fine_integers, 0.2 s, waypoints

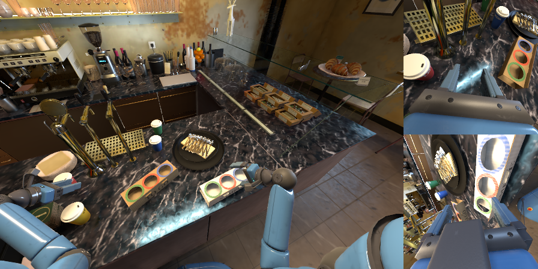R 470 -211 1099, 54 46 -71, -54 -45 -71, 94. L 488 561 1088, 67 -32 -66, -38 -92 6, 50. Base. Head -5 43. Camera 113 -6 1716, 72 -6 -69, -8 -100 0
47022,-21090,109868,-21686,10172,-4151,9389,48830,56073,108820,26394,-4897,11638,5023,0,0,0,-801,7589

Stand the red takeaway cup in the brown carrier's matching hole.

47013,-21093,109866,-21689,10173,-4150,9389,51562,60788,108645,27406,-4060,11065,9023,-10,1,-1,-801,7589
